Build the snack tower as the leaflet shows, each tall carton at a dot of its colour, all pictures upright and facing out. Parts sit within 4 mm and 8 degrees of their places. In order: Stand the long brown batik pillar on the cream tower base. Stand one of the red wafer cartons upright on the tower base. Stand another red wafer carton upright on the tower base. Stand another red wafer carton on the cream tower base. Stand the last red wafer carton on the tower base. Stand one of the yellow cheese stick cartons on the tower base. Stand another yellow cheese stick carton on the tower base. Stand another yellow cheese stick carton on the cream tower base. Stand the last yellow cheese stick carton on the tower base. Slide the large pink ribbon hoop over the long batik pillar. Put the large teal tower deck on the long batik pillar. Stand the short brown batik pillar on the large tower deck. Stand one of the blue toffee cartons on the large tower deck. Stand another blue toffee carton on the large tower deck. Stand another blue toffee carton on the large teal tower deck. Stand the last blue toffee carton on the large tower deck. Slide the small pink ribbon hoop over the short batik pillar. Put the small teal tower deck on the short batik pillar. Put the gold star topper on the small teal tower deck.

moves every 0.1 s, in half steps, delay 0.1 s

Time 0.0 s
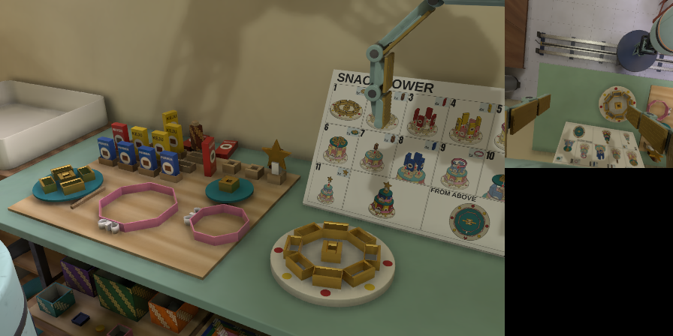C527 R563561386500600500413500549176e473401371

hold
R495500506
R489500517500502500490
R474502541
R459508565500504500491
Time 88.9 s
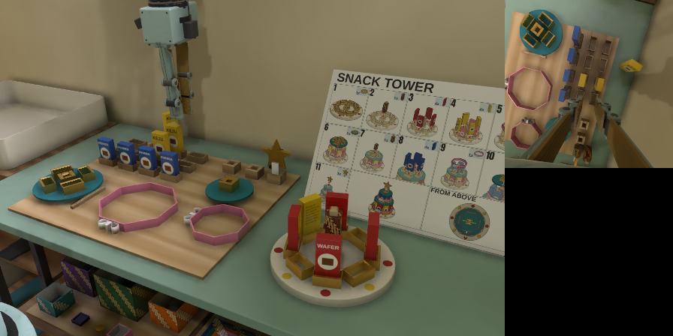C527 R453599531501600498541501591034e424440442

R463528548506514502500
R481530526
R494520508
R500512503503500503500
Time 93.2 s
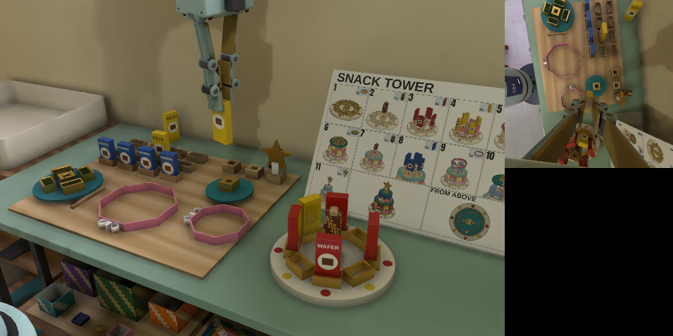C527 R485575472498600502571499571017e426422397

R560494396494512498500
R560496396495512496500
R561496397495514496500
R560496396494514498500
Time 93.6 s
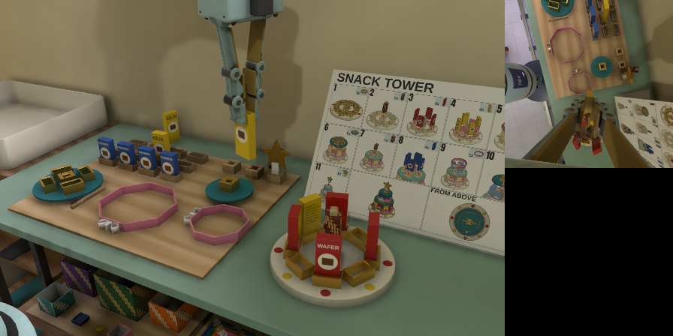C527 R497574451499600503577499564017e427420387

R560496396494512498500
R559500401494512498500
R555508405494512498500
R550518414493510496500
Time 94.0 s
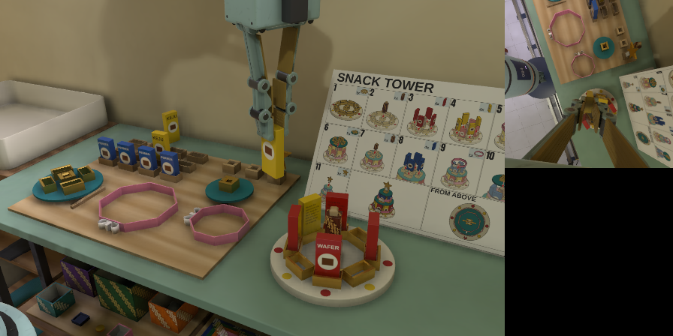C527 R509573431498600503582500557017e429419379

R545528423493508496500
R535542441494508498500
R524554458
R511558478
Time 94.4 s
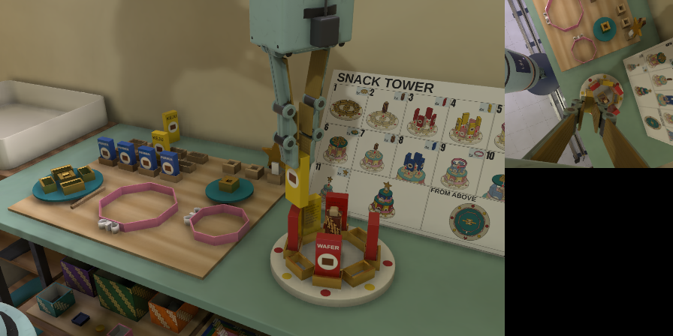C527 R517580417498600502586501552017e435420377

R504558493
R500558500
R500560500
R500558500
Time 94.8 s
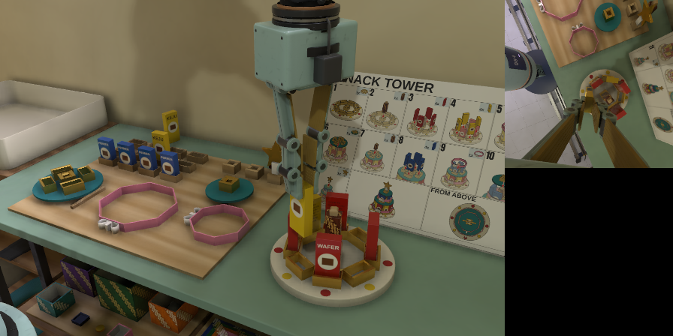C527 R518592415499600500586501552017e443422380

R500554500
R500544500
R500530500
R500516500
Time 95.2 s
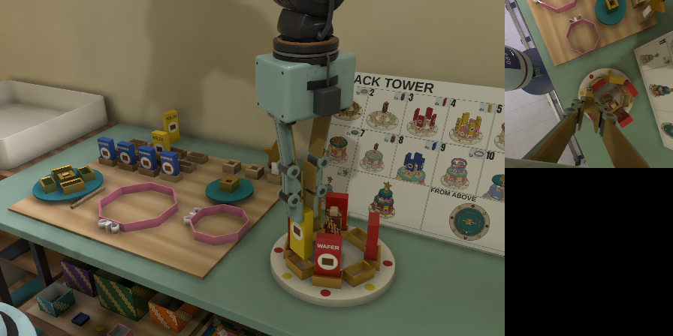C527 R518602415499600500586501552017e450426384

hold
hold
hold
R500504500500502500500
R501510498
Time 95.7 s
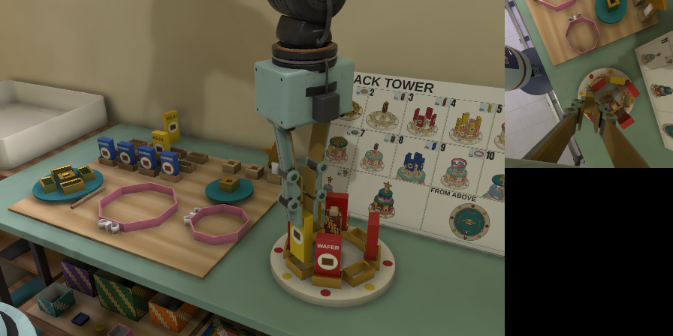C527 R518603415499600500586500552017e452426384

R501516498
R500520500
R500524500
R500526500
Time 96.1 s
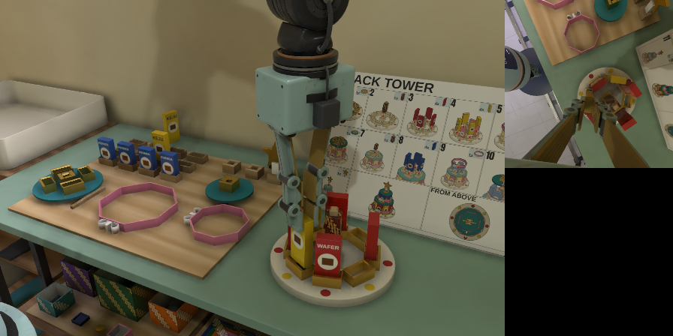C527 R518606415499600500586500551017e454427385

R502522501
R502518501
hold
hold
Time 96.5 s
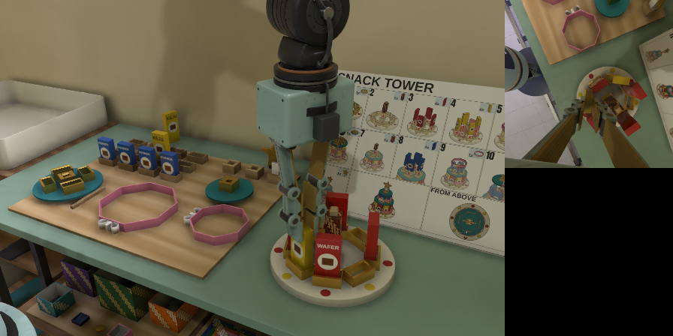C527 R518611415499600500586501551017e458429387

R500504500500500500511
hold
hold
hold
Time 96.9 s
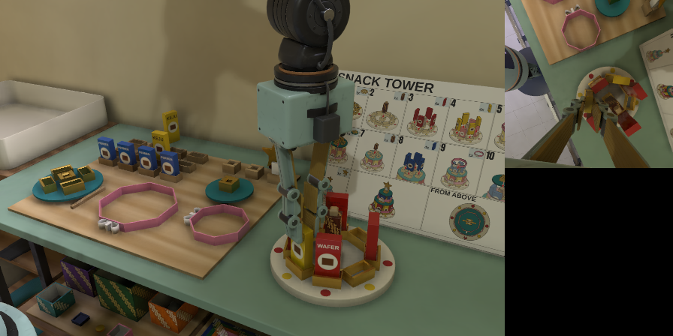C527 R518611415499600500586501551026e458429387

R500496500
R500486500
R497472503
R489454517500498500500
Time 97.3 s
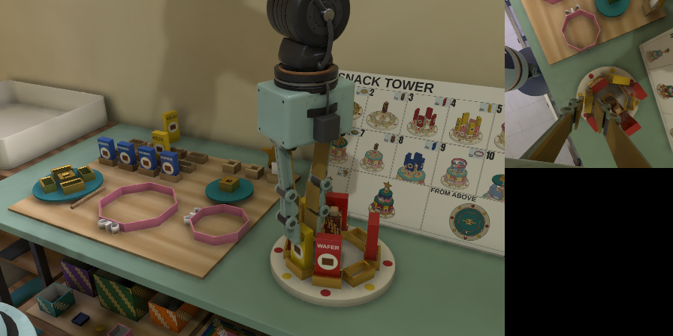C527 R518610415499600500586501551028e457429387

R475442537500496500500
R458452561500492500500
R444472581500490500500
R435490592502488501500
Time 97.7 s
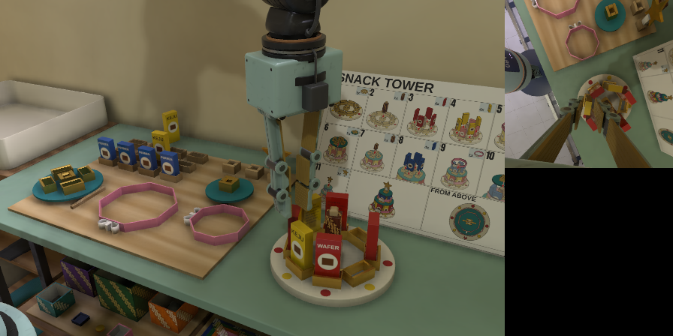C527 R514600422500600500584500554028e447425386

R434494593502488501500
R434498593503486503500
R434500596502486504503
R434500593505488504500
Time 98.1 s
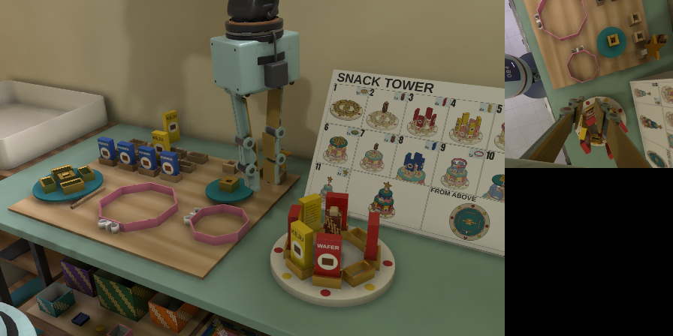C527 R501599440501600499580500561028e440424393

R435502594505488504500
R435502592505488504500
R434502596505488504500
R433502595505488504500
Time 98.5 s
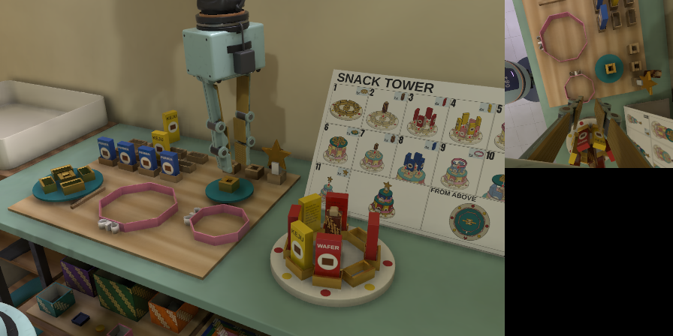C527 R488599459502600498574500567031e435425402

R434500593505486504500
R434502593503486505500
R434500593503488505500
R434504593505488504500
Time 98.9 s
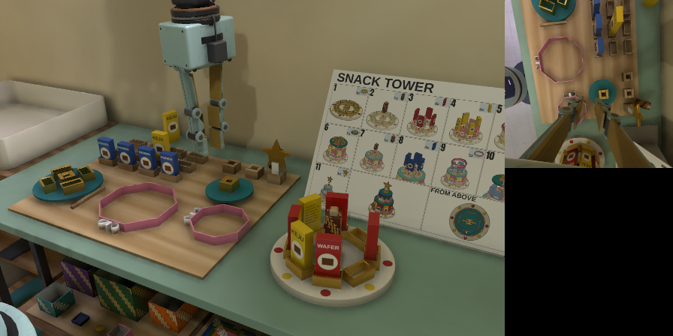C527 R474598478502600498568500574031e430427412

R434502593505488504500
R434500593505488504500
R435502594505488504503
R435502592503488503500
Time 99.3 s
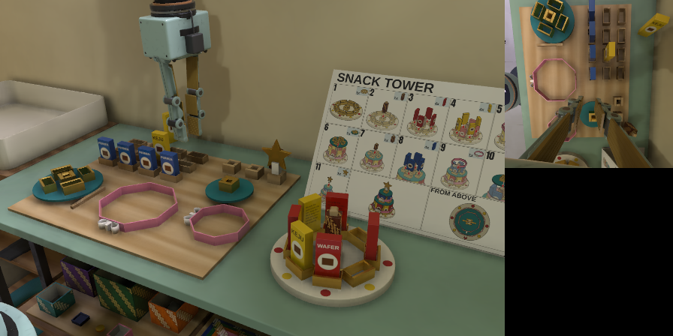C527 R461598497501600498561500579031e425430422

R438504591503488503500
R439508587503488503500
R444510581505490504500
R450518570505490504500
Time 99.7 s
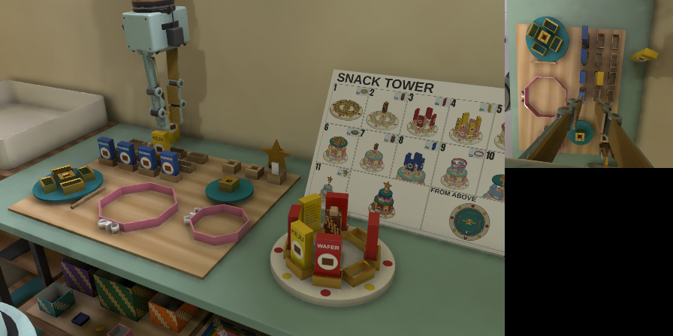C527 R448599515502600498554501584034e420435434

R460524558503492503500
R476526535
R490524515503498503500
R497514503
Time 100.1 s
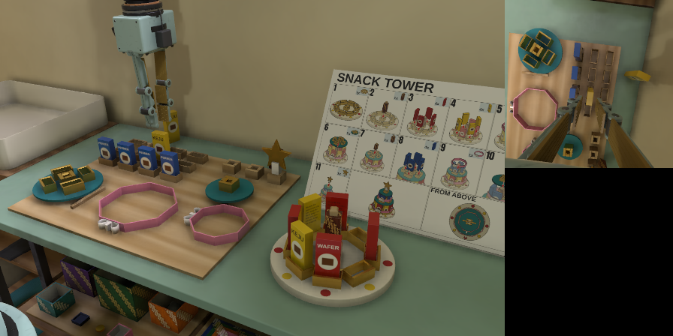C527 R440603527501600498550501587034e417439443

R500506500
hold
hold
R502510501
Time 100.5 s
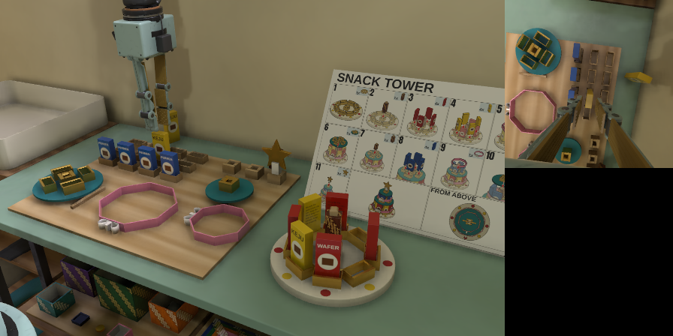C527 R440605527500600500549500587034e418440444

R502520501502498501500
R502534501
R500540497500498500487
R500536500
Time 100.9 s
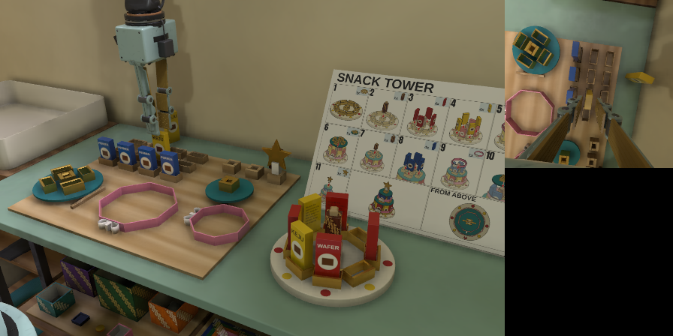C527 R440608527500600500549500587034e419441446

R500524500
R500508500
hold
R500500500
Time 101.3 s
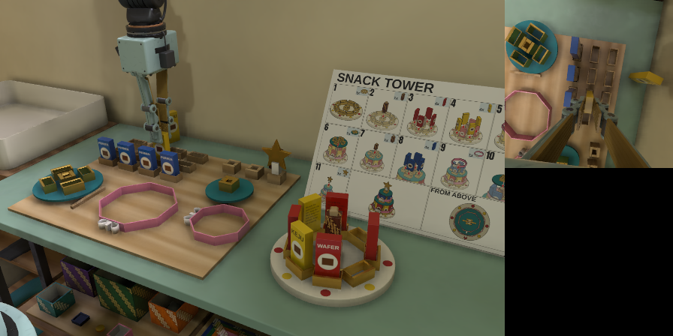C527 R440614527500600500548500588021e420444449

R500500500500500500492
hold
hold
hold
